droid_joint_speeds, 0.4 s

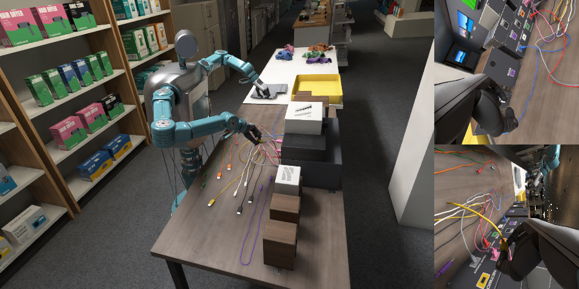R joints 90 67 -92 117 82 -31 -52, 518 -206 183, 63 0 -78, 0 100 0, 6, tips 19 33 107, 18 62 108, 7 45 62. L joints 65 91 -68 131 56 -50 20, 429 373 164, 12 24 -96, -89 45 0, 9, tips 18 -30 106, 18 -64 108, 6 -43 74. Torso joints 302. Base. Camera 740 -1224 830, -34 78 -52, 94 33 -12

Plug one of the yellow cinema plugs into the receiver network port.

[-0.16, -0.20, -0.03, -0.33, 0.07, 0.15, -0.22, 1.00, 0.000, 0.000, 0.000, 0.000, 0.000, 0.000, 0.000, 0.000, 0.000, 0.00, 0.00, 0.00, 0.00, 0.00, 0.00, 0.00, 0.90, 0.000, 0.000, 0.000, 0.000, 0.000, 0.000, 0.000, 0.000, 0.000, 0.000, 0.000, 0.000, 0.000]
